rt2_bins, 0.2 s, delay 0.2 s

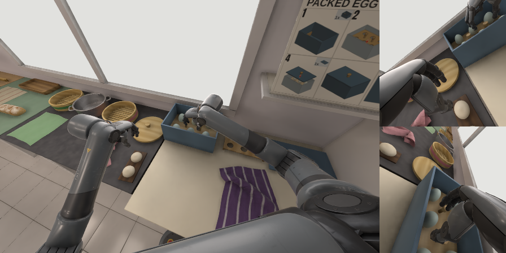R 603 -130 930, 7 -9 -99, 75 66 -1, 60, tips 17 8 124, 27 84 125, 6 84 125, -13 40 65. L 533 179 974, 0 0 -100, -92 39 0, 44, tips 16 -16 124, 26 -77 125, 6 -77 124, -13 -40 67. Base. Camera 129 -16 1455, 66 -14 -74, -20 -98 0

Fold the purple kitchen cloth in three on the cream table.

0 103 111 140 134 133 105 96 128 128 128 128 128 128 128 128 128 128 128 128 115 94 127 128 128 140 139 128 128 128 128 128 128 128 128 128 128 128 128 128 128 128
